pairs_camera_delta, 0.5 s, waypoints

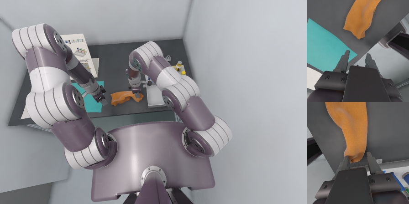R -109 -64 913, 0 41 91, -10 -91 41, 53. L -311 -13 816, 1 40 92, 58 75 -33, 50. Base. Head -6 66. Camera 854, 0 -41 -91

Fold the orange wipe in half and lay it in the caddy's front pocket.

R: position x=+2 y=+0 z=+5 grip=-5 | L: position x=+1 y=+0 z=+0 | base forward=+0 left=+0 turn_left=+0.0
